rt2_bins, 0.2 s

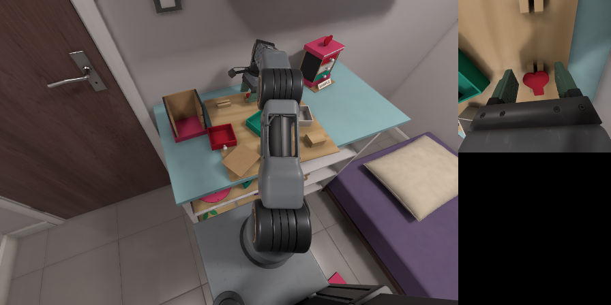R 616 -193 847, 0 22 -98, 100 4 1, 64. Base. Camera 6 140 1415, 51 -20 -83, -37 -93 0

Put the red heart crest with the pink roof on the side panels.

0 128 128 128 107 127 128 82 128 128 128
